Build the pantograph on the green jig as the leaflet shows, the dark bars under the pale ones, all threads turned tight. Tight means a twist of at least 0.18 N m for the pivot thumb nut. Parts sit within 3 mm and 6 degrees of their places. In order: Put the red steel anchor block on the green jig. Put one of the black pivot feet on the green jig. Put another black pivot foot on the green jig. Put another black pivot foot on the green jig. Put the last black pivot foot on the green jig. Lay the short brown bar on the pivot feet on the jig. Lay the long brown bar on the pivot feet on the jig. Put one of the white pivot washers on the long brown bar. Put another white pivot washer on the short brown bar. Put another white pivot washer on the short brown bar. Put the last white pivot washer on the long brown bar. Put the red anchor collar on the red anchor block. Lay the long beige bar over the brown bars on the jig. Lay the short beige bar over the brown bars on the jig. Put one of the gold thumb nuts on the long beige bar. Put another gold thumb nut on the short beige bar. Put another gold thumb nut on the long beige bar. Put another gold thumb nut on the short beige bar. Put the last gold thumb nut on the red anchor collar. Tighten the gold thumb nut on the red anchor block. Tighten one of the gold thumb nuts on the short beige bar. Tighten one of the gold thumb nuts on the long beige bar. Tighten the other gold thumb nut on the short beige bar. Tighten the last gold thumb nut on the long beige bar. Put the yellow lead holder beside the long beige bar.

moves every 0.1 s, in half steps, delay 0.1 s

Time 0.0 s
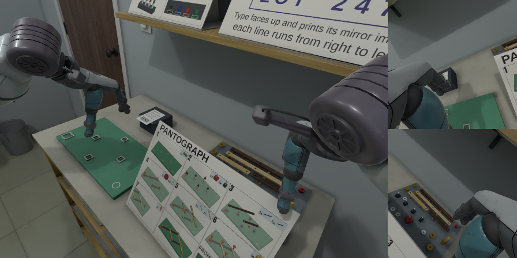C535 R554578325500600500543500590119t521486652i530630654m506630655e602577218 L443587383500600500456500410119t522514652i530370654m506370654e326581360

hold
R490496503500504500500 L493500491
R476490505500508500500 L485500475
R452482507500514500500 L470500452
R430472511500522500500 L456500431
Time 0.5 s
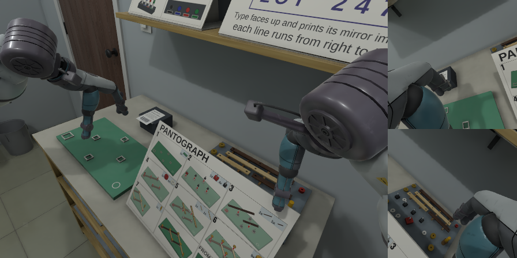C535 R551577326500600500547500588119t521486652i530630654m506630655e601576220 L442587380500600500456500410119t522514652i530370654m506370654e325581359

R414466514499528498500e478426579 L448498419
R409464515499530498500e466388570 L445500416
R409460515499532498500e458376564 L452498426e454490463
R409462515500532500500e451396578 L465498443e464490475
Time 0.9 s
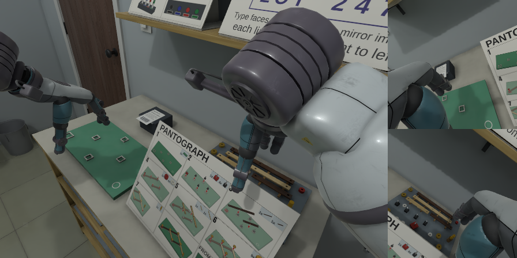C535 R534571329500600501563499577119t521486652i530630654m506630655e597563235 L431587363500600501456501410119t522514652i530370654m506370654e316581353

R411464517500530500500e444402576 L483498467
R416468517498528501500e438404569 L494502487
R429470514498524501500e443418555
R446478509499518498500e455440540 L500500500
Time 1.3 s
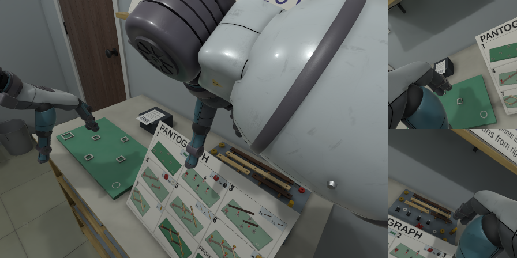C535 R516563332500600500579500562119t521486652i530630654m506630655e586541249 L428587357500600500456500410119t522514652i530370654m506370654e311580349

R470486504500512500500e470462521
hold
R500500500500500500500
hold
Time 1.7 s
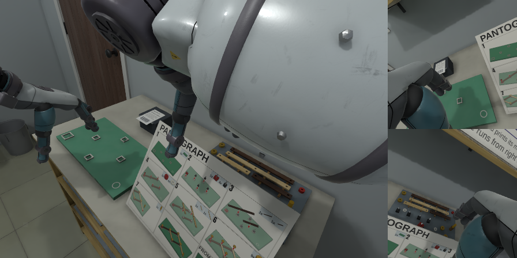C535 R510561333500600500583500556119t521486652i530630654m506630655e580532255 L427587357500600500456500410119t522514652i530370654m506370654e311579349

R500500500
R498494501 L498496501
R498484499e499486496 L498484499e508504508
R499472498e498474494 L499470498e515500510
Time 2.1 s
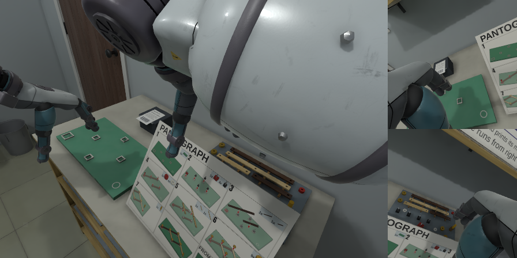C535 R510560333500600500583500556119t521486652i530630654m506630655e580532255 L427586357500600500456500410119t522514652i530370654m506370654e311579349

R499458498502500499500e498462492 L499460498502500499500e518492512
R499450498e496460495 L500450500e520482511
R499446498e495458495 L500448500e522478512
R500454500e497462497 L500454500e517474508
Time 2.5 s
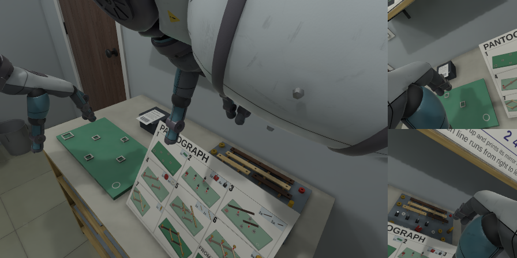C535 R510551332501600501583499556119t521486652i530630654m506630655e579525254 L427577357501600501456501410119t522514652i530370654m506370654e314578351

R501456502e497462497 L500458500e514472504
R500460500e497462497 L500460500e509472504
R500458500e496462495 L500458500e509470504
R500464500e499466496 L500464500e509472502
